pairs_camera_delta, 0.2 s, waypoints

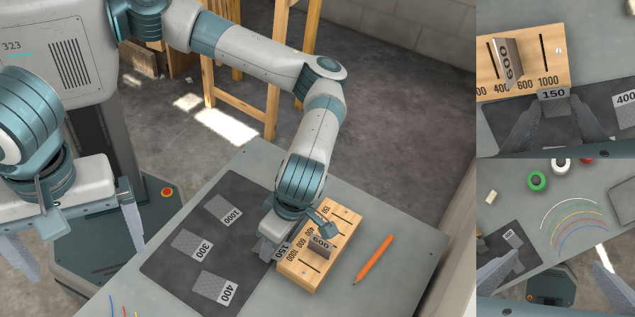R -204 132 582, 0 66 75, -95 23 -20, 128. L 76 187 921, -11 59 80, -60 60 -53, 51. Camera 849, 0 -66 -75

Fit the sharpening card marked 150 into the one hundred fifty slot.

R: position x=+1 y=+1 z=+0 | L: position x=+0 y=-3 z=-3 rotation rx=-0.2 ry=+0.3 rz=-0.2 grip=-1
